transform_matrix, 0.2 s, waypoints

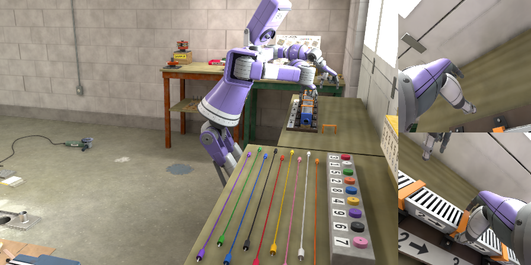R 369 222 979, 1 0 -100, 100 1 1, 43, tips 15 7 124, 15 85 125, 6 45 63, -10 43 56. L 484 400 1031, 0 0 -100, -99 -15 0, 55, tips 15 1 124, 15 -95 126, 6 -44 74, -10 -41 66. Base. Camera 400 -2085 1499, -28 91 -31, 96 29 0
right matrix: -0.006 1.000 0.006 0.369 1.000 0.006 0.003 0.222 0.003 0.006 -1.000 0.979; gripper: 0.043; thumb: 0.015 0.007 0.124; index: 0.015 0.085 0.125; middle: 0.006 0.045 0.063; ring: -0.010 0.043 0.056
left matrix: 0.145 -0.989 0.003 0.484 -0.989 -0.145 0.005 0.400 -0.004 -0.003 -1.000 1.031; gripper: 0.055; thumb: 0.015 0.001 0.124; index: 0.015 -0.095 0.126; middle: 0.006 -0.044 0.074; ring: -0.010 -0.041 0.066
base: 0.000 0.000 0.000

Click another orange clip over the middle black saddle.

right matrix: -0.005 1.000 0.000 0.369 1.000 0.005 0.003 0.222 0.003 0.000 -1.000 0.980; gripper: 0.045; thumb: 0.015 0.005 0.124; index: 0.015 0.087 0.125; middle: 0.006 0.045 0.064
left matrix: 0.145 -0.989 0.002 0.484 -0.989 -0.145 0.005 0.400 -0.004 -0.003 -1.000 1.031; index: 0.015 -0.096 0.125
